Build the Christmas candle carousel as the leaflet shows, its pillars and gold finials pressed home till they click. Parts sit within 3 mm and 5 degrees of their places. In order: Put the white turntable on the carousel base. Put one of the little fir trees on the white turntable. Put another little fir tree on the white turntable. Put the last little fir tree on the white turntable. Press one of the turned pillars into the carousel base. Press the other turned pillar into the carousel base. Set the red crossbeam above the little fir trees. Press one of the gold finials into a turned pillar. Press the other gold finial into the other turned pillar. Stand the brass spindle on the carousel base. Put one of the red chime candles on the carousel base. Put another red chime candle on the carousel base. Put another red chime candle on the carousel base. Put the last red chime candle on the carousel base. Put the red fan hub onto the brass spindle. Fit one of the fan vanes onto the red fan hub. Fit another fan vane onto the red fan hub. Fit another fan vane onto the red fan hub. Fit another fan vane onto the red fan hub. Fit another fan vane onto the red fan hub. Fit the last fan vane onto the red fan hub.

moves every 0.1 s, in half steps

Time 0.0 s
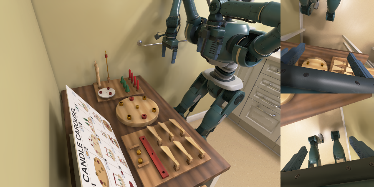C533 R547592494499600500462500593110e567491549 L588569450500600500539500408110e626517386

hold
L490492501
L473482503
L454472491
L438464470
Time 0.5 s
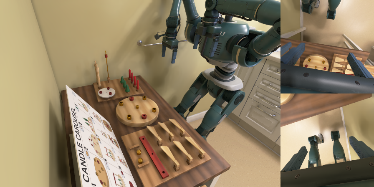C533 R547592494499600500462500593110e567491549 L581564449500600500538500408110e623517387

L435466443e496508496
L440474422e508514488
L448480410
L454486401
L463492399
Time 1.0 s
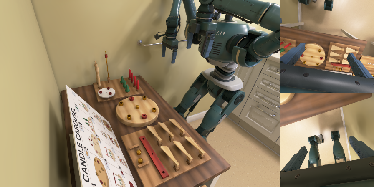C533 R547592494499600500462500593110e567491549 L567558426500600500538500408110e624522384

L473498395
L488506400e528524480
L506518411e537526478
L520522433497500500500e538526479
L526524460e533522483
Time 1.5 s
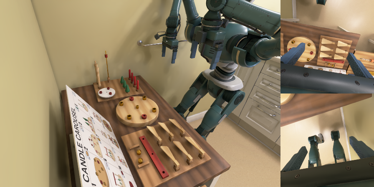C533 R547592494499600500462500593110e567491549 L568562404501600500538499408110e632529378

L519516483
L509506495
hold
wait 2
B502503499
L500500500 B504507496
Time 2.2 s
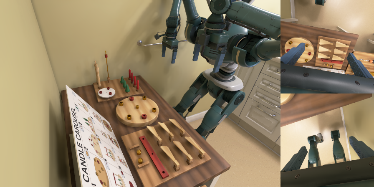C533 R547592494499600500462500593110e567491548 L569563402501600499538499408110e635531376

B507512493
B510517491
B512521489
B514525487
B517528485
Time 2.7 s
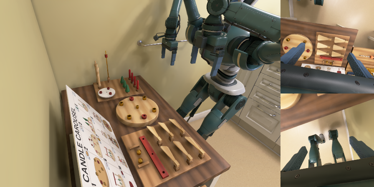C533 R545592486499600500466500594110e567491540 L564563393501600499535499406110e629531365

B519531483
B520533481
B521535480
B522536480
B522537480
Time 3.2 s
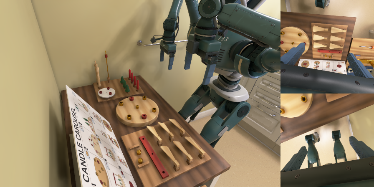C533 R540592471499600500472500596110e566491524 L553563378501600499528499404110e615531345

B521537480
B521536481
B521534482
B520532482
B518530483
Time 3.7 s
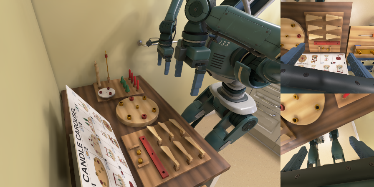C533 R534592456499600500479500598110e563491506 L540563362501600499521499402110e600531325

B516527485
B514524487
B511520489
B509516491
B506511494
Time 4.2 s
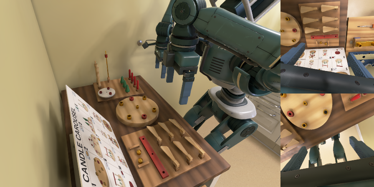C533 R530592446499600500484500599110e561491496 L531563352501600499516499401110e589531312

B504506497
hold
hold
hold
hold
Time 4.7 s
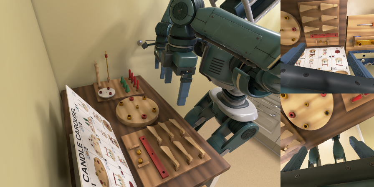C533 R529592446499600500484500599110e561491495 L530563351501600499516499401110e588531311

hold
R500502500 L500502500
R500514500e500514500 L500514500e500514500
R500530500e500530500 L500530500e500530500
R500544500e499542499 L500544500e500542500
R500552500e494544497 L500552500e500546497
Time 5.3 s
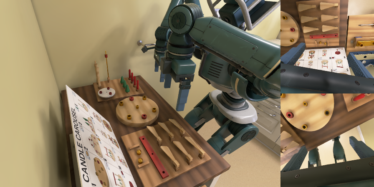C533 R529598445499600500484500599110e561496494 L530569351501600499516499401110e588536311

R500548500e496542498 L500548500e500544497
R500540500e500540500 L500540500e500540500
R500538500e503540500 L500538500e500540500
R500536500e504540502 L500536500e499540501
R500524500e507534505 L500524500e500532503
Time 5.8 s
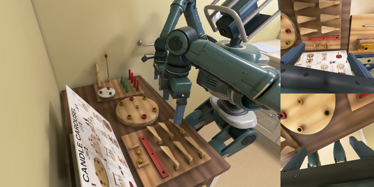C533 R529610445499600500484500599110e560507494 L530581351501600499516499401110e588548311

hold
R500500500
hold
hold
hold
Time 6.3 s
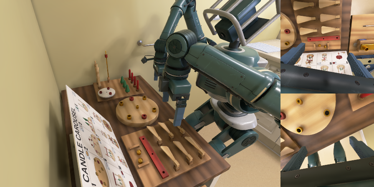C533 R529611445499600500484500599110e561510494 L530582351501600499516499401110e588550311

R486490505500500500460e491508519
R468480513500502500460e478516536
R442486523500506500460e458530549
R419498530500508500460e439548555
R406508533500510500460e432562553
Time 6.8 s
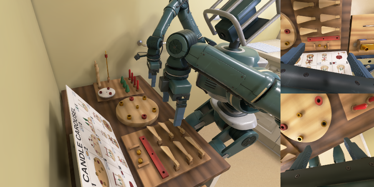C533 R517608450499600500488500599080e552516504 L530582351500600499516499401110e588550311

R402516535500512500460e432568547
R402520535501512501462e437572541
R402522537501512501500e443578535
R402524537500512500500e448580528
R403526536500512500500e452580519
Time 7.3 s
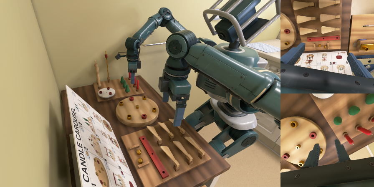C533 R491613459500600500499500600035e535536514 L530582351501600499516499401110e588550311

R403528536501512501500e456578508
R403530536500512503500
R403532533500512503500
R406534531501510501500
R414538530501508501500e467564460
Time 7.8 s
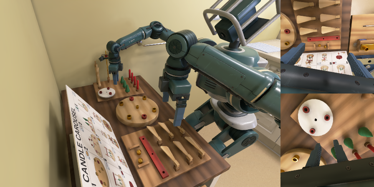C533 R465621469501600501511499599033e525554510 L530582351501600499516499401110e588550311

R425542524500508503500
R450540516
R470532506
R486516499
hold
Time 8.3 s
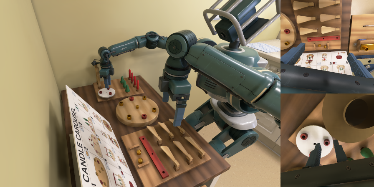C533 R453630473500600501514499599033e520566503 L530582351501600499516499401110e588550311

R500498497500500500500
hold
hold
R500512500499500501500
R500524500
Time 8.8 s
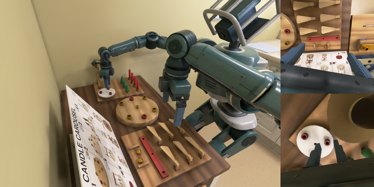C533 R453631473500600500514500599033e520566503 L530582351501600499516499401110e588550311

R500528500
R499522499
R499512499
hold
R500500500500500500477
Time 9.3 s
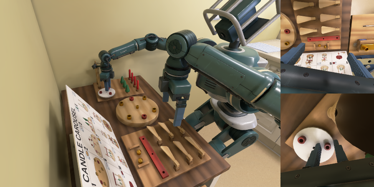C533 R452636473499600500514500599033e520568503 L530582351501600499516499401110e588550311

hold
hold
hold
hold
hold
R500498500500500500493
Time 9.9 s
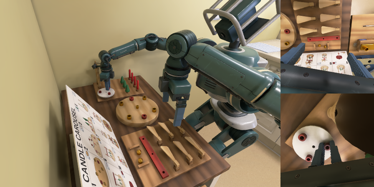C533 R452636473500600500514500599015e520568503 L530582351501600499516499401110e588550311

R501484499
R506466495
R524454481
R544454465500498500500
R562458449
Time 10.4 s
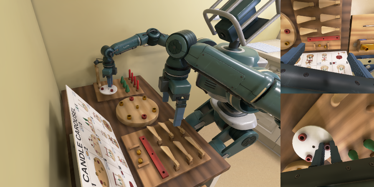C533 R459626467499600500514500599015e522561506 L530582351501600499516499401110e588550311

R574466442500498500500
R580474436499496499500e517456509
R581478435499496499500
R581482432
R581484432499498499500
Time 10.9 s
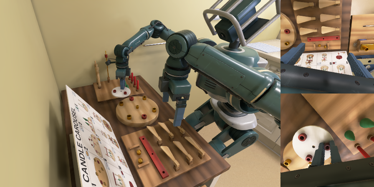C533 R481620450499600500511500599015e526550508 L530582351501600499516499401110e588550311

R584490432499496499500
R583496433
R572504440500496500500e503480470
R559516452e501486472
R537528469
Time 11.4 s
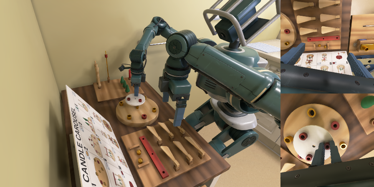C533 R500621435498600501508499600015e527545502 L530582351501600499516499401110e588550311

R518532487499500499500
R504520496
R500506500
hold
R500500500
hold
R500500500500496500500
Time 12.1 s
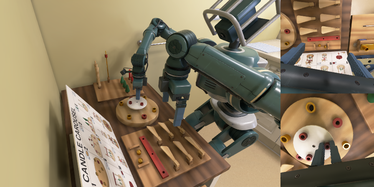C533 R501625434499600500508500600015e526546501 L530582351501600499516499401110e588550311

R499500501500490503500
R497500500501486504500
R497500500501486504500
R500500500500488503500
R500500500500490503500
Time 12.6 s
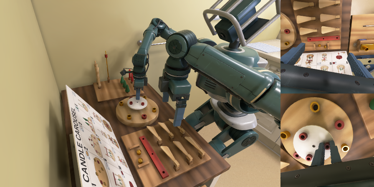C533 R501625434496600500496500600015e526547501 L530582351501600499516499401110e588550311

hold
hold
hold
R500504500
R501508501
R501510501
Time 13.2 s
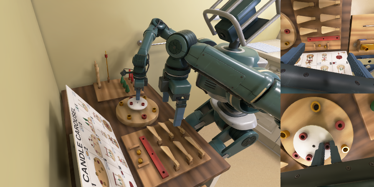C533 R501626434495600501495499600015e526547501 L530582351501600499516499401110e588550311

R500508500
R500506500
R500506500
R500508500
R500508500
